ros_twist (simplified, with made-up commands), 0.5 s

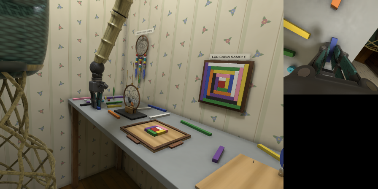R 554 118 26, 1 1 -100, -98 18 -1, 15. Camera -91 -620 289, 83 52 -18, 54 -84 8

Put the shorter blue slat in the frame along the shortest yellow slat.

twist: {linear: {x: -0.023, y: -0.142, z: 0.053}, angular: {x: 0.05, y: 0.00, z: -0.37}}
gripper: {position: 0.000}
